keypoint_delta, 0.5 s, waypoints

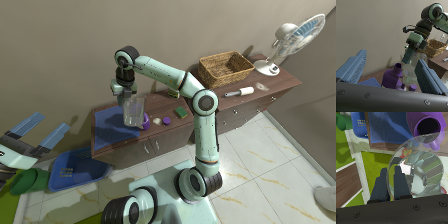R -218 433 319, -37 92 -16, 79 40 46, 13. L -367 315 156, 34 7 94, 94 3 -34, 94. Camera 808, 0 85 53, 100 0 0

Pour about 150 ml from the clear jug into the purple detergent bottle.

R453518487508501497488491483 L500500500
